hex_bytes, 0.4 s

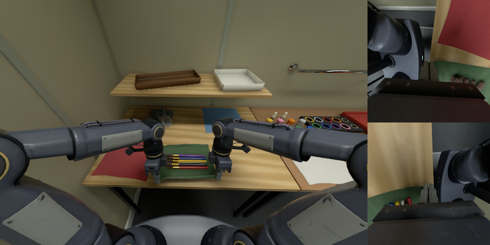R 144 513 229, 0 94 -34, 0 -34 -94, 2. L -110 511 218, 0 94 -35, 0 35 94, 2. Base. Head 0 42. Camera 550, 0 67 74, 100 0 0

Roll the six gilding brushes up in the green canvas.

7FA7F48A46CE80F809F5D8028138B59277FB801F59800800800800800
